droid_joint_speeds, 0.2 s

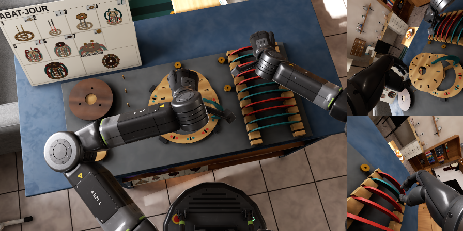R joints 83 16 -102 65 39 -54 53, 675 -103 96, 20 -29 -94, 96 24 13, 15, tips 16 32 125, 24 61 126, 7 62 126, -10 41 66, -21 39 60. L joints 86 45 -69 123 56 -101 53, 449 176 282, 5 26 -97, -98 18 0, 20, tips 15 -30 124, 23 -64 125, 6 -64 125, -10 -40 66, -21 -39 59. Torso joints 323. Base. Camera 138 190 1165, 27 1 -96, 0 -100 -1

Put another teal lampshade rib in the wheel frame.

[-0.03, -0.01, 0.00, -0.03, -0.03, 0.03, 0.01, 0.85, 0.000, 0.000, 0.000, 0.000, 0.000, 0.000, 0.000, 0.000, 0.000, 0.000, 0.000, 0.000, 0.000, 0.000, 0.000, 0.00, 0.00, 0.00, 0.00, 0.00, 0.00, 0.00, 0.80, 0.000, 0.000, 0.000, 0.000, 0.000, 0.000, 0.000, 0.000, 0.000, 0.000, 0.000, 0.000, 0.000, 0.000, 0.000, 0.000, 0.000, 0.000, 0.00]
